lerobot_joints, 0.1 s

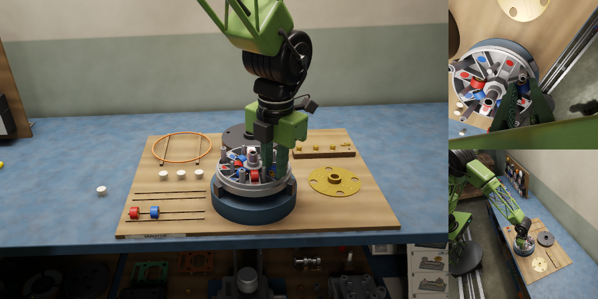R joints 13 34 105 0 41 0, 798 -169 98, 0 0 -100, -22 -98 0, 23. Torso joints 577. Base. Camera 218 -441 538, 71 48 -51, 54 -84 -4
{"j1.pos": 12.8, "j2.pos": 33.5, "j3.pos": 105.5, "j4.pos": -0.4, "j5.pos": 40.9, "j6.pos": -0.1, "grip.pos": 23, "t1.pos": 576.6, "forward.pos": 0.0, "left.pos": 0.0, "turn_left.pos": 0.0}

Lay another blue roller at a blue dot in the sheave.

{"j1.pos": 12.8, "j2.pos": 33.5, "j3.pos": 105.5, "j4.pos": -0.4, "j5.pos": 40.9, "j6.pos": -0.1, "grip.pos": 0, "t1.pos": 576.6, "forward.pos": 0.0, "left.pos": 0.0, "turn_left.pos": 0.0}
